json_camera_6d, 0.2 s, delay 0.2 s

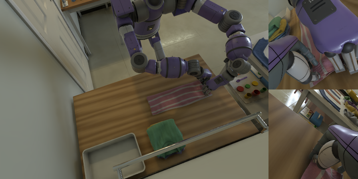R 434 -59 971, 13 53 84, 94 -33 6, 0, tips 9 52 118, 17 52 123, 3 58 125, -13 52 122. L 454 4 916, 8 51 86, 94 -33 11, 17, tips 15 -31 125, 21 -63 126, 4 -63 125, -13 -64 122. Base. Camera 872, -11 -49 -86
{"right": {"position": [0.434, -0.059, 0.971], "rotation": [-0.307, -0.781, 0.544, 0.943, -0.326, 0.065], "gripper": 0.000, "thumb": [0.009, 0.052, 0.118], "index": [0.017, 0.052, 0.123], "middle": [0.003, 0.058, 0.125], "ring": [-0.013, 0.052, 0.122]}, "left": {"position": [0.454, 0.004, 0.916], "rotation": [-0.343, -0.796, 0.499, 0.936, -0.333, 0.113], "gripper": 0.017, "thumb": [0.015, -0.031, 0.125], "index": [0.021, -0.063, 0.126], "middle": [0.004, -0.063, 0.125], "ring": [-0.013, -0.064, 0.122]}, "base": [0.000, 0.000, 0.000]}

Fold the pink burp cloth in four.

{"right": {"position": [0.434, -0.057, 0.976], "rotation": [-0.309, -0.784, 0.538, 0.944, -0.322, 0.072], "gripper": 0.000, "thumb": [0.019, 0.069, 0.110], "index": [0.020, 0.039, 0.118], "middle": [0.004, 0.047, 0.121], "ring": [-0.013, 0.053, 0.122]}, "left": {"position": [0.454, 0.003, 0.915], "rotation": [-0.342, -0.796, 0.499, 0.937, -0.330, 0.117], "gripper": 0.034, "thumb": [0.015, -0.022, 0.125], "index": [0.021, -0.071, 0.126], "middle": [0.004, -0.072, 0.125], "ring": [-0.013, -0.072, 0.122]}, "base": [0.000, 0.000, 0.000]}
